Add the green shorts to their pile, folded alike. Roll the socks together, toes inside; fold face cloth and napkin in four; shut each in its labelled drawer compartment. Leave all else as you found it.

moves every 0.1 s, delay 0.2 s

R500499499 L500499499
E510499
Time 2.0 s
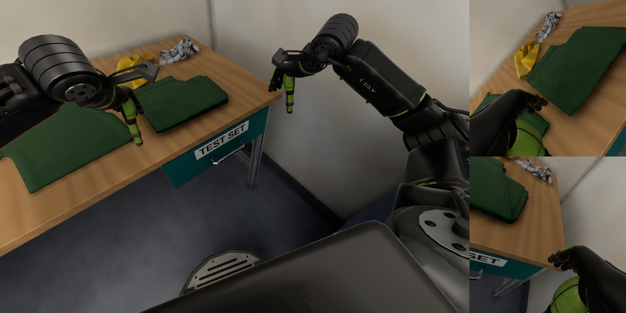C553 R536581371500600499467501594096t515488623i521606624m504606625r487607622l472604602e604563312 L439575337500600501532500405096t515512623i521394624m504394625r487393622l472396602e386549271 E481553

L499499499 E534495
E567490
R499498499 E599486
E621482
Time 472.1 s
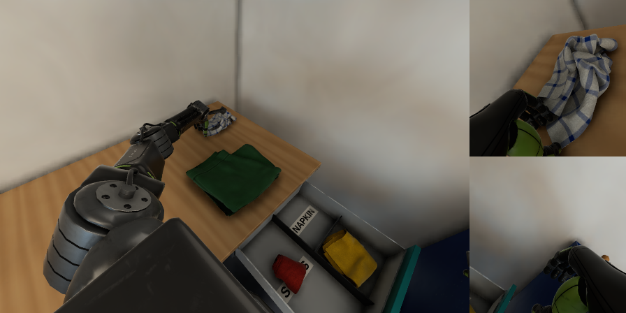C546 R628603278522595522567469568049t515515624i521579625m504579625r488579621l472581609e611587177 L462641439500600503525503403034t515477624i521429626m504428625r488428622l472426610e444579343 E543546

hold
hold
Lt501497499i500503499r500507500l501506500
Lt501491499i500506499m500502500
Lt501485497i500508498m500503499
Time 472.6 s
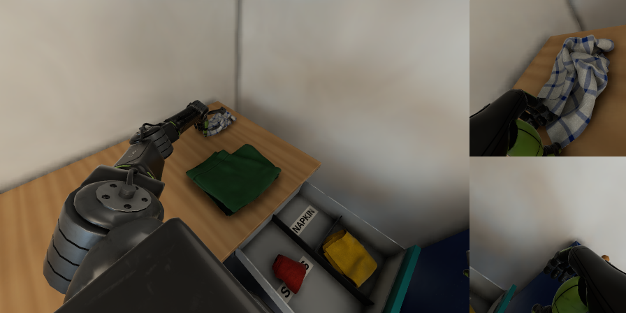C546 R628603278522595522567469568049t515515624i521579625m504579625r488579621l472581609e611587177 L462641440500600503523502403034t515477624i521429626m504428625r488428622l472427610e444579343 E543546

Lt501486497i500507499m500504499
Lt501486496i500508498m500505499r500502500l500503500
Lt500495499i500504500r500503500
Lt500501501r500503500l500504500
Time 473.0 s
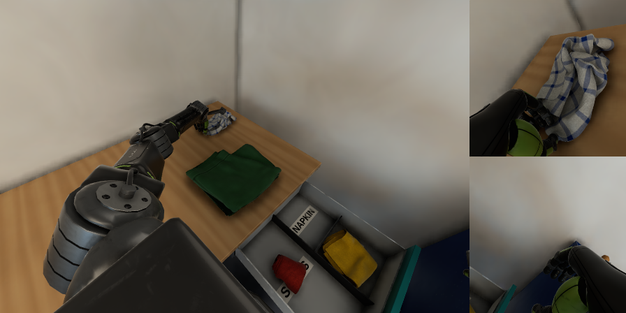C546 R628603278522595522567469568049t515515624i521579625m504579625r488579621l472581609e611587177 L462642439500600502523502403013t516463621i521438624m504432624r488435622l473432610e444579342 E543546

Lt499505502i500499501m500501501r500503500
Lt500505502r500503500l500503500
Lt500505502i500498501r500501500l500500499
Lt499507502i500496501m500498501r500498500l500498500
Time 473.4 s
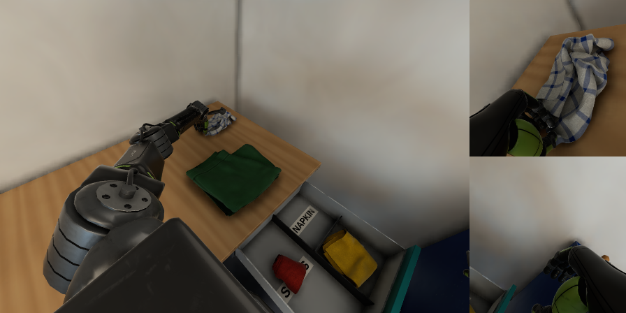C546 R628603278522595522567469568049t515515624i521579625m504579625r488579621l472581609e611587177 L462642439500600503523503403009t516461621i521441624m504435624r488438622l473436610e443579342 E543546

Lt499507502i500496501m499501501r500496500l500496500
Lt499505502i500498501m500500501r500499500l499500500
Lt500496499i500503499m500501499r500503500l500504500
Lt501488497i500508498m500503499r500505500
Lt501486496i500508498l500503500
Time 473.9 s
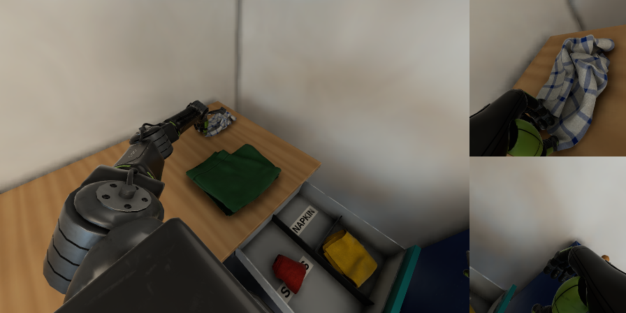C546 R628603278522595522567469568049t515515624i521579625m504579625r488579621l472581609e611587177 L462642440500600503523503403016t515467624i521437625m504435625r488437622l473435609e443579342 E543546

Lt500504501i500499501m500503500r500499500l500498500
Lt500501501i500499501m500501500r500502500l500501500
Lt501493498i500504499m500503499l500502500
Lt502479491i499511496m500505498
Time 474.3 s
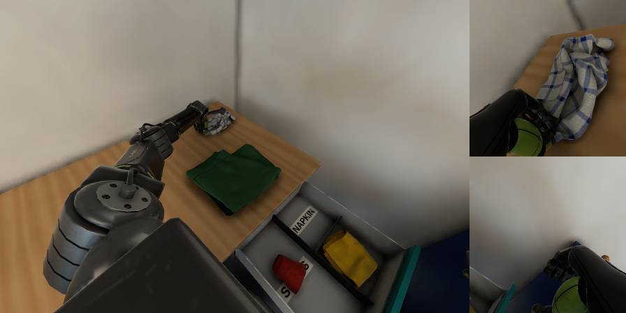C546 R628603278522595521567470568049t515515624i521579625m504579625r488579621l472581609e611587177 L462642439500600503523503403002t516458621i521443624m504438624r488441622l472439609e444579342 E543546

Lt503477489i499512495m500507498r500502500l500503500
Li499511495r500502500
Lt503484492i500512495m500504499l500502500
Li500513495r500502500l500502500
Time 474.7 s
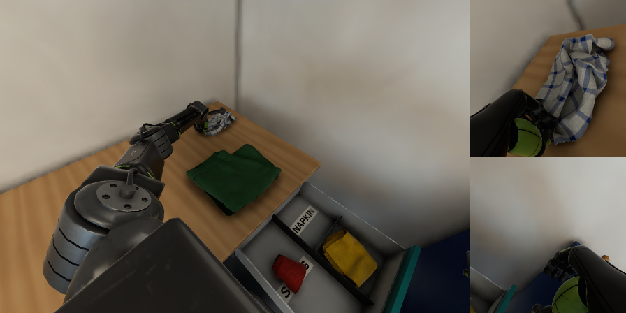C546 R628603278522595522567469568049t515515624i521579625m504579625r488579621l472581609e611587177 L462642439500600503523503403000t515452620i520444624m504443623r488443622l472441609e443579342 E543546

Lt503484492i500514495
Lm501503499r500502500l500502500
hold
Li498514494m500504499
Lt503485492
Lr500501500
Lt500508505i499502501m500501502r500506500l500506500
Lm500502502
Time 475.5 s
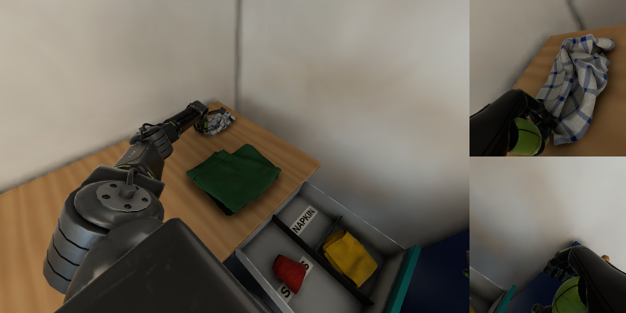C546 R628603278522595522567469568049t515515624i521579625m504579625r488579621l472581609e611587177 L462642439500600503523503403000t515449619i522445624m504445623r488446622l472445609e443579342 E543546

Lt500505504i499503500m500503501r500505499
Lt501499501i499506499m500505500
Lm500505500l501501500
Lt501496500m500505500
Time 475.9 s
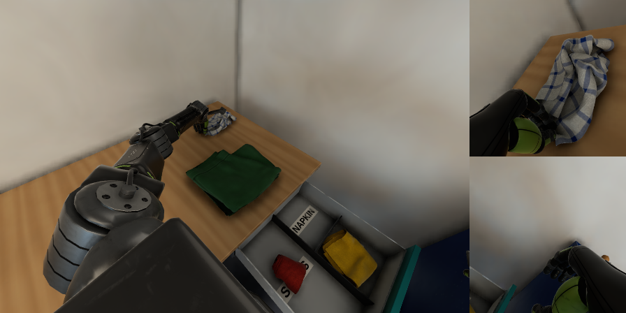C546 R628603278522595522567469568049t515515624i521579625m504579625r488579621l472581609e611587177 L462642440500600503523503403000t514456624i522446626m504447625r488452622l472450609e443579342 E543546

Li500506499
Lt502490496i499507498m501503498
Lt503476490i498515494m501508496
L499499498t503475490i498515494
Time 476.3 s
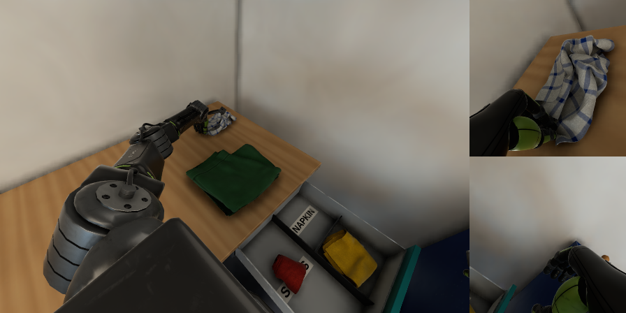C546 R628603278522595522567469568049t515515624i521579625m504579625r488579621l472581609e611587177 L462641440500600503523503403000t514457625i522448626m503451626r488453621l473451609e443579342 E543546

L499496498t503487495i499509496m500502498r500497501l499497500
L499493499499500500500t502504499i500497500m500493500r500493500l499493500
L500489499t502509500i499493500m501490500r500493500l499490500
L502488498498500500500t501511501r500490500l500493500
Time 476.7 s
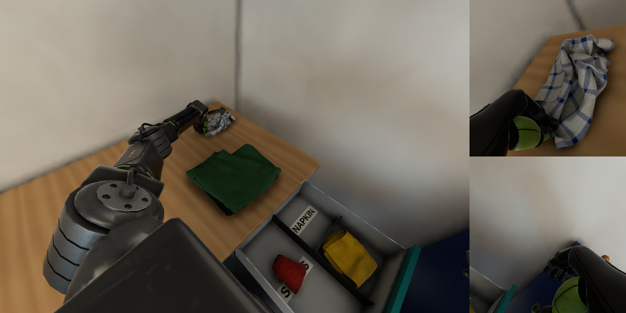C546 R628603278522595522567470568049t515515624i521579625m504579625r488579621l472581609e611587177 L462641439500600502523502403000t514453624i522447626m503451625r488451622l472450609e443579342 E543546

L503491498498500499500t500511501i500493500m501493500r500492500l501494500
L507494499498500499500i500498499l501495500
L512496500497500500500i500499499
L515498501497500500500
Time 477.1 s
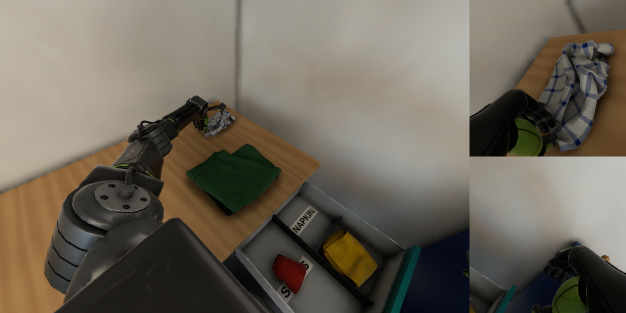C546 R628603278522595522567469568049t515515624i521579625m504579625r488579621l472581609e611587177 L462637439501600499523499403009t515465625i521440626m504441625r488441621l472440609e443577343 E543546

L514500503498500499500
L510503503
L506506501499500500500
L502508499
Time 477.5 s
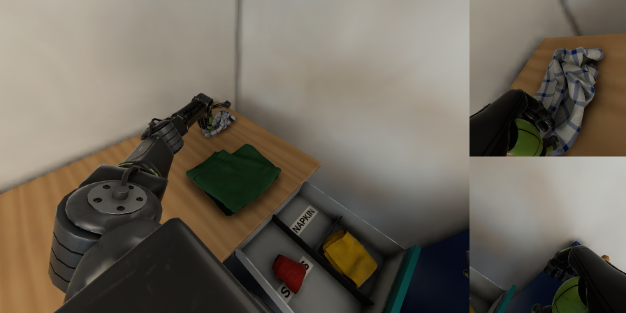C546 R628603277522595521567470568049t515515624i521579625m504579625r488579621l472581609e611587177 L468638440502600495523495403012t515467624i521440625m504440625r488439621l473437609e451576345 E543546

L501507499
L500504499
hold
hold
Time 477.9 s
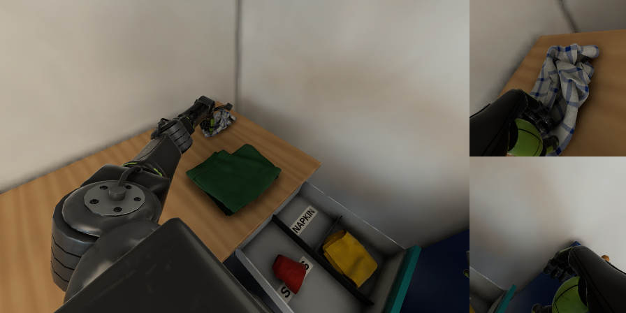C546 R628603277522595522567469568049t515515624i521579625m504579625r488579621l472581609e611587177 L470641441502600494523494403012t515467624i521440625m504440625r488439621l473437609e457576346 E543546

hold
L500501498
hold
L500501498i500499501
L500501498500500500500
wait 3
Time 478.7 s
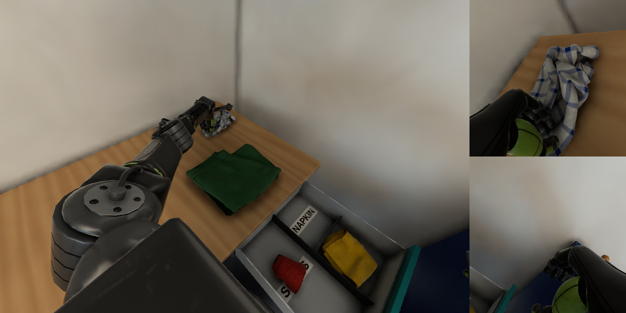C546 R628603278522595522567469568049t515515624i521579625m504579625r488579621l472581609e611587177 L470641441501600495523495403012t515467624i521441625m504440625r488439621l473437609e458576346 E543546

L496502495i501498501
L493502491500501500500
L488502486499502500500
L485502482499502500500
L484503480499502500500e463500490
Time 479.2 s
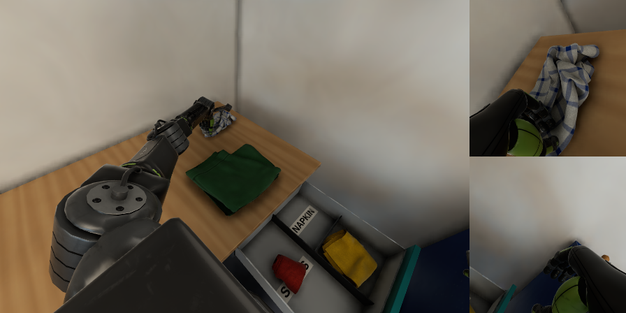C546 R628603278522595522567470568049t515515624i521579625m504579625r488579621l472581609e610587177 L468641440502600496522496403012t515467624i522440626m504440625r488439621l473437609e452578345 E543546

L485503479499502500500i499499500
L485503479
L486503480498502500500
L486503480i500499500
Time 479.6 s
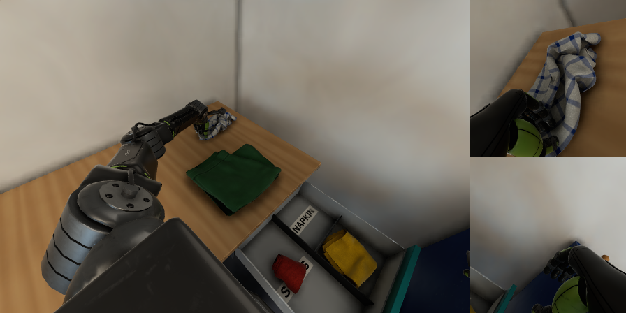C545 R628603278522595522567469568049t515515624i521579625m504579625r488579621l472581609e611587177 L463641433502600496519496402012t515467624i522440626m504440625r488439621l473437609e437578341 E543546

L486503479499502500500
L486503479499502501500
L487503479498502500500i500499500
L487503479498503500500
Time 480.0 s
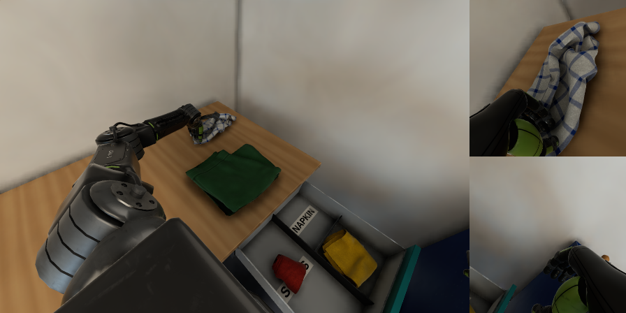C546 R628603278522595522567470568049t515515624i521579625m504579625r488579621l472581609e611587177 L457641425501600496516496401012t515467624i521440625m504440625r488439621l473437609e425574336 E543546

L488503478499503500500
L488502478499502500500
L488502477498502500500
L489502477498502501500
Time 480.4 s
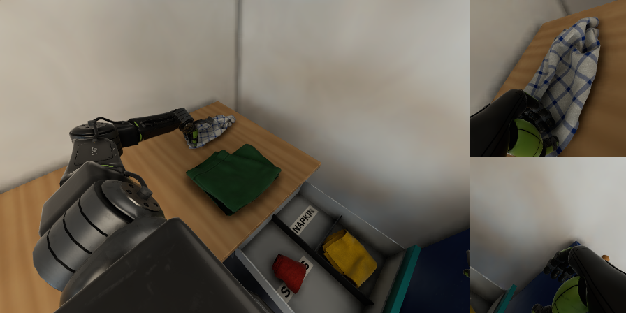C545 R628603278522595522567469568049t515515624i521579625m504579625r488579621l472581609e611587178 L452641417501600496512496401013t515467624i521439625m504440625r488439621l473437609e416567332 E543546

L489502478499502501500
L489502478499503500500
L489502478i499500500
L490502479499502500500
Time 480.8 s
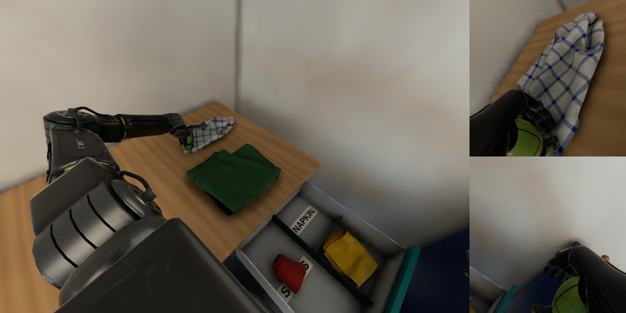C545 R628603278522595522567469568049t515515624i521579625m504579625r488579621l472581609e611587178 L447641409501600496510496401013t515467624i521439625m504440625r488439621l473437609e410557330 E543546

L492502481i500501500
L494502485498501500500
L496502489
L497502493i500500501
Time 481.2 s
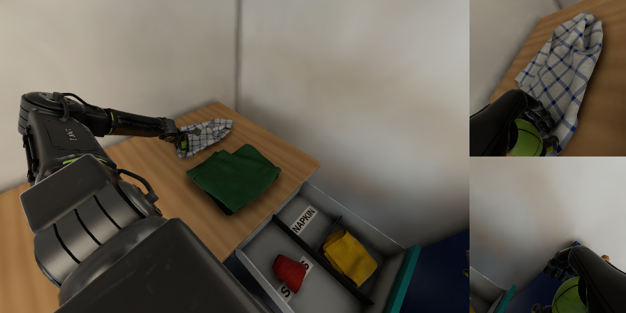C545 R628603278522595522567469568049t515515624i521579625m504579625r488579621l472581609e611587178 L443641401501600496506496400012t515467624i520439625m504440625r488439621l473437609e408547328 E543546

hold
hold
hold
Li500499500 B498498504
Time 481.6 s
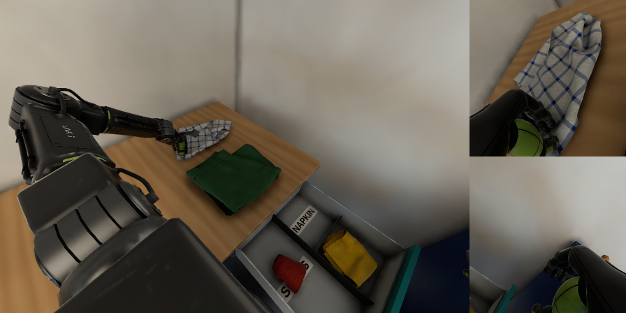C545 R628603278522595522567469568049t515515624i521579625m504579625r488579621l472581609e611587178 L442641399501600495506495400012t515467624i521441626m504440625r488439621l473437609e408544328 E543546

Li500498500 B494494515
B487487529
B481481544
L498502492 B476475556
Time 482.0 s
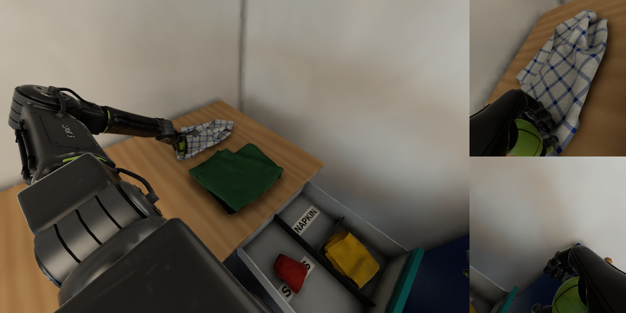C546 R628603277522595521567470568049t515515624i521579625m504579625r488579621l472581609e611587177 L442641399501600495506495400011t515467624i521442625m504440625r488439621l473437609e408544327 E543546

Li501497501 B473471564
B471469568
B471469569
Li500498501 B472470567
